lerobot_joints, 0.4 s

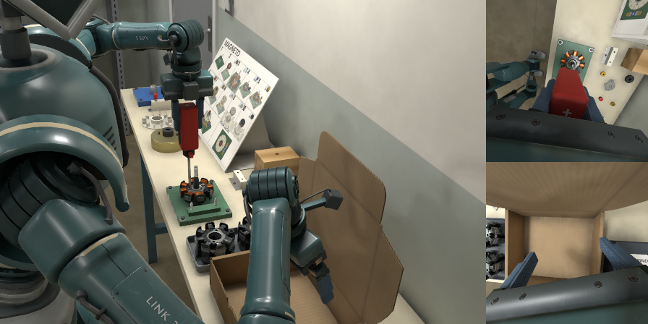R joints 46 50 -52 129 -127 93 49, 417 -178 149, 36 10 -93, 26 -97 0, 110. L joints 73 74 -64 129 -87 101 145, 338 293 224, 0 1 -100, 100 -1 0, 42. Torso joints 472. Base. Camera 95 -741 720, 30 82 -49, 94 -33 3
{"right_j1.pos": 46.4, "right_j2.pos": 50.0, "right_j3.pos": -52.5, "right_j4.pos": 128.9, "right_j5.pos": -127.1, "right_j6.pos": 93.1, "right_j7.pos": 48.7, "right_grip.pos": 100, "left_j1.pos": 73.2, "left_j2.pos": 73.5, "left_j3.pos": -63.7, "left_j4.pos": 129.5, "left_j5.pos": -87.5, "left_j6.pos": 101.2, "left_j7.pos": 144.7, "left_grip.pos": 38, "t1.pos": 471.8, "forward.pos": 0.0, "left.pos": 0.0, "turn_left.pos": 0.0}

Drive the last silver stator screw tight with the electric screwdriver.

{"right_j1.pos": 46.4, "right_j2.pos": 50.0, "right_j3.pos": -52.5, "right_j4.pos": 128.9, "right_j5.pos": -127.2, "right_j6.pos": 93.1, "right_j7.pos": 48.7, "right_grip.pos": 100, "left_j1.pos": 73.0, "left_j2.pos": 73.6, "left_j3.pos": -63.8, "left_j4.pos": 129.5, "left_j5.pos": -87.8, "left_j6.pos": 101.0, "left_j7.pos": 144.7, "left_grip.pos": 28, "t1.pos": 471.9, "forward.pos": 0.1, "left.pos": 0.0, "turn_left.pos": 0.0}
